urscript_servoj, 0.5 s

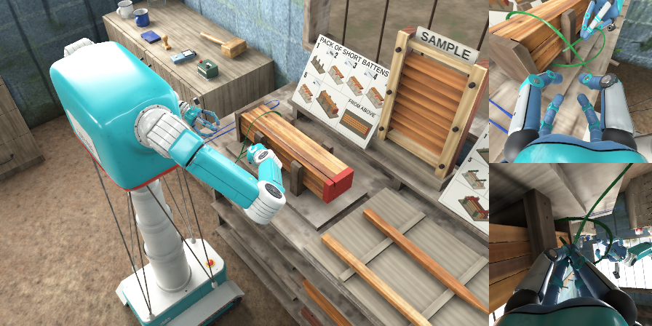R joints 26 56 -60 104 109 -20 -101, 397 -148 928, 28 82 -49, -41 57 71, 0, tips 0 -6 125, 4 0 127, 0 6 128, -5 0 127. L joints 6 31 -43 113 50 -32 107, 355 40 941, 40 -81 -42, -51 -58 63, 37, tips 0 25 123, 25 0 123, 0 -25 123, -25 0 123. Torso joints 592. Base. Camera -325 -1128 2093, 40 58 -71, 78 -62 -6
servoj([0.4538, 0.9811, -1.0553, 1.8091, 1.9109, -0.3572, -1.7561]) # right
rq_move(255) # right
set_thumb([0.000, -0.006, 0.125]) # right
set_index([0.004, 0.000, 0.127]) # right
set_middle([0.000, 0.006, 0.128]) # right
set_ring([-0.005, 0.000, 0.127]) # right
servoj([0.0966, 0.5448, -0.7530, 1.9797, 0.8804, -0.5628, 1.8759]) # left
rq_move(181) # left
set_thumb([0.000, 0.025, 0.123]) # left
set_index([0.025, 0.000, 0.123]) # left
set_middle([0.000, -0.025, 0.123]) # left
set_ring([-0.025, 0.000, 0.123]) # left
set_torso([0.592])
set_base([0.000, 0.000, 0.0000])

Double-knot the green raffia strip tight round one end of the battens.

servoj([0.2744, 0.7600, -0.8113, 1.6074, 2.1489, -0.5825, -2.1344]) # right
set_thumb([0.000, 0.013, 0.113]) # right
set_index([-0.024, 0.000, 0.109]) # right
set_middle([0.000, -0.024, 0.109]) # right
set_ring([0.021, 0.000, 0.109]) # right
rq_move(180) # left
set_index([0.025, 0.000, 0.124]) # left
set_middle([0.000, -0.025, 0.124]) # left
set_ring([-0.024, 0.000, 0.124]) # left
set_base([0.000, 0.000, -0.0001])
